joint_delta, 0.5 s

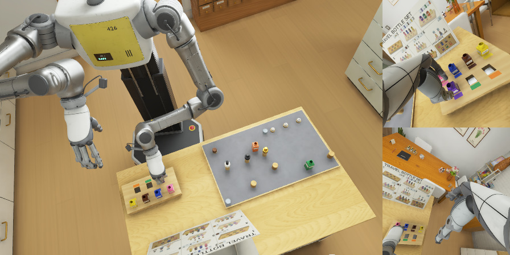R joints 99 42 -65 104 -109 94 -99, 562 10 548, 0 0 -100, 100 0 0, 104, tips 9 -10 133, 25 112 135, 7 113 135, -11 113 131. L joints 19 23 -63 107 -10 -90 85, 503 86 87, 0 -1 -100, -96 -28 0, 21, tips 14 -25 134, 16 -76 136, 7 -47 72, -11 -45 64. Torso joints 874. Base. Camera 951 365 1253, -51 -9 -86, 5 99 -13

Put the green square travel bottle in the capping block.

R500499500499500500500500 L542535573618576398435501t500501500i500500500m500500508r500501507 B500500500
